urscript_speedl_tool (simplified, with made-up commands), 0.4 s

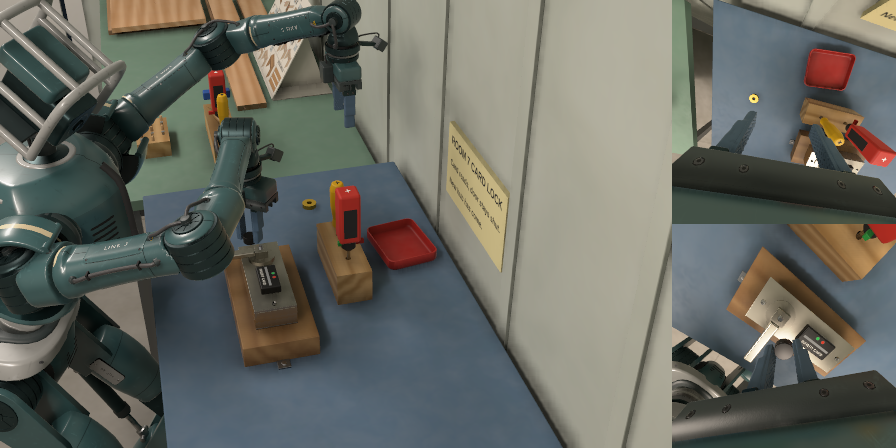R -185 928 1369, 1 100 0, 90 -1 -43, 25. L -4 816 1642, 0 100 0, 26 0 -97, 74. Base. Camera 1932, -1 55 83, 100 2 0

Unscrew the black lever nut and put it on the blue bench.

right: speedl(in_tool([-0.188, -0.005, 0.116, -0.01, -0.01, 0.57]), a=5)
right: rq_move(255)
left: speedl(in_tool([0.000, 0.000, 0.000, 0.00, 0.00, 0.00]), a=5)
left: rq_move(83)
set_base([0.000, 0.000, 0.000])
